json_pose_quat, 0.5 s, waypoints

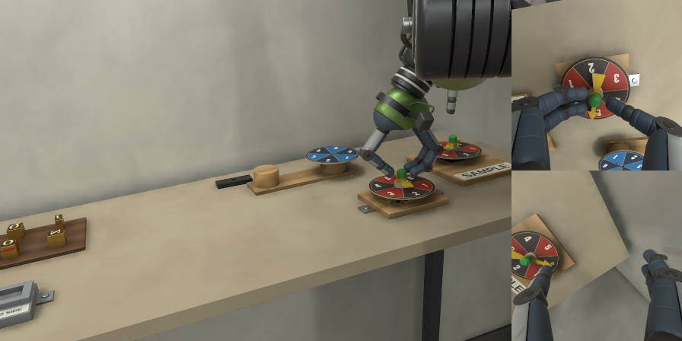R 623 -187 124, 22 0 -98, 89 -40 20, 126, tips 0 -75 146, 12 74 147, -12 74 147. L 404 70 51, 0 0 -100, 21 98 0, 23, tips 0 20 130, 12 -20 131, -12 -19 131. Camera -224 502 352, 90 -25 -35, -30 -95 -9
{"right": {"position": [0.623, -0.187, 0.124], "rotation": [0.059, 0.833, 0.543, 0.092], "gripper": 0.126, "thumb": [0.000, -0.075, 0.146], "index": [0.012, 0.074, 0.147], "middle": [-0.012, 0.074, 0.147]}, "left": {"position": [0.404, 0.070, 0.051], "rotation": [0.002, -0.104, -0.995, 0.002], "gripper": 0.023, "thumb": [0.000, 0.020, 0.130], "index": [0.012, -0.020, 0.131], "middle": [-0.012, -0.019, 0.131]}}

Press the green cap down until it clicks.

{"right": {"position": [0.622, -0.187, 0.123], "rotation": [0.058, 0.831, 0.545, 0.091]}, "left": {"position": [0.404, 0.071, 0.048], "rotation": [0.000, -0.103, -0.995, 0.003], "gripper": 0.012, "thumb": [0.000, 0.015, 0.130], "index": [0.012, -0.014, 0.131], "middle": [-0.012, -0.014, 0.131]}}
